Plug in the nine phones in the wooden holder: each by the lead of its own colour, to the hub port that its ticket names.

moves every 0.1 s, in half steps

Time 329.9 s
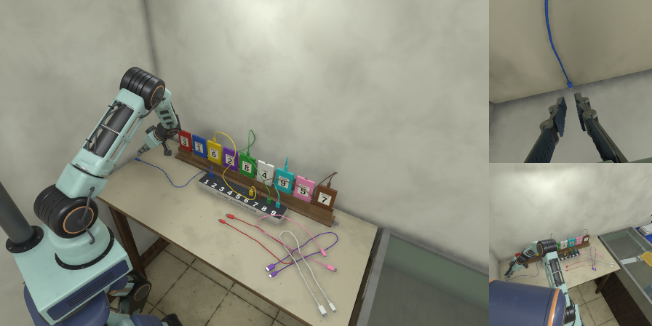C538 R387694520438571534452500413020e432580436

R495522504
R498506501
hold
hold
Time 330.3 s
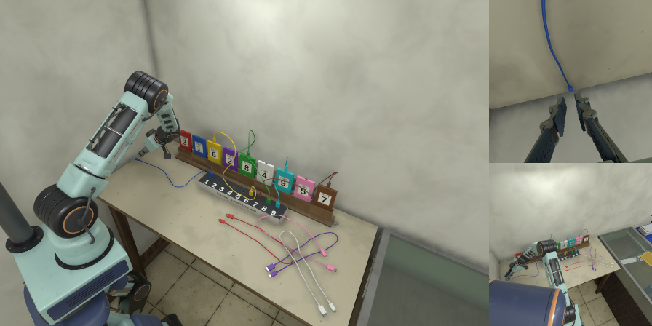C538 R386697521438571534451500413020e433582438

hold
hold
R488508507
R476518514500498500500
R466528518500496500500
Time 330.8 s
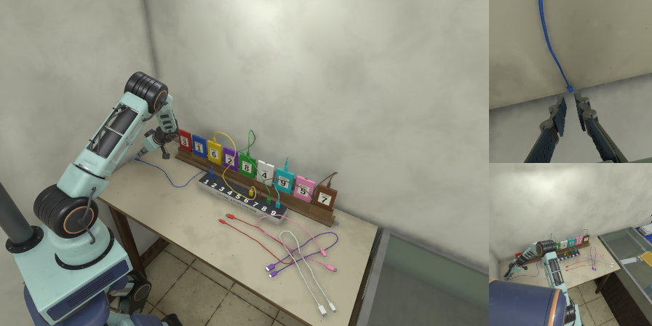C538 R383699522438571534452500412020e432583439

R468532517500494500500
R476530514
R486528508
R493522503
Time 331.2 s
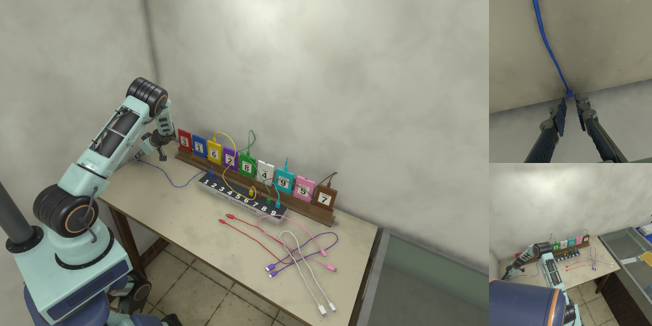C538 R378705525437571532455500411020e430590445

R496514501
R498506501
hold
R500502500
hold
